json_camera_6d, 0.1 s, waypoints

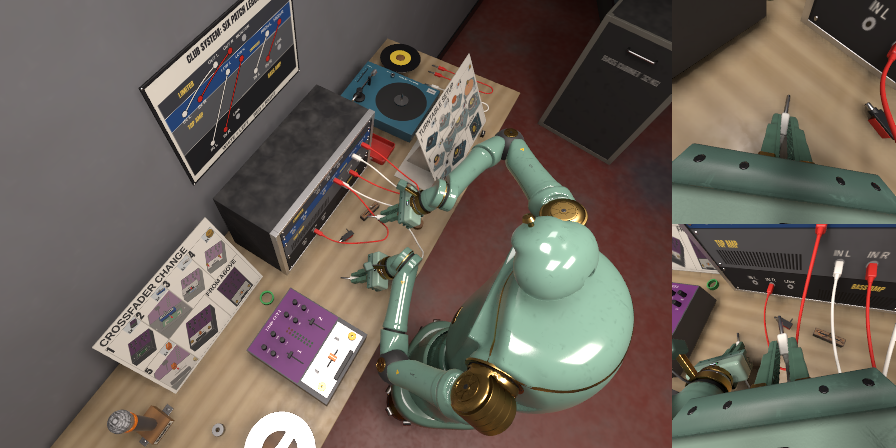R 150 -23 1280, -67 26 69, 13 -88 46, 13. L 63 175 1354, -68 30 67, 6 -89 46, 10. Base. Camera 1298, 0 -46 -89
{"right": {"position": [0.150, -0.023, 1.280], "rotation": [-0.729, -0.395, -0.559, 0.126, -0.880, 0.458], "gripper": 0.013}, "left": {"position": [0.063, 0.175, 1.354], "rotation": [-0.730, -0.355, -0.584, 0.065, -0.886, 0.459], "gripper": 0.010}, "base": [0.000, 0.000, 0.000]}

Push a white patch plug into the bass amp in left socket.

{"right": {"position": [0.148, -0.024, 1.278], "rotation": [-0.727, -0.409, -0.552, 0.147, -0.877, 0.456], "gripper": 0.000}, "left": {"position": [0.063, 0.172, 1.349], "rotation": [-0.730, -0.352, -0.585, 0.061, -0.887, 0.457], "gripper": 0.000}, "base": [0.000, -0.001, 0.000]}
